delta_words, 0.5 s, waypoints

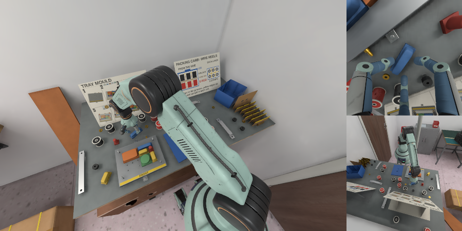R -258 659 395, 1 100 0, -77 1 63, 49, tips 0 -33 146, 28 16 147, -28 16 147. Base. Head -25 52. Camera 1521, 0 79 62, 100 0 0

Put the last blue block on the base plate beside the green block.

R down 15 near 1 cw 1 open 1t500500500i500500500m500500500 B500500500 E500499
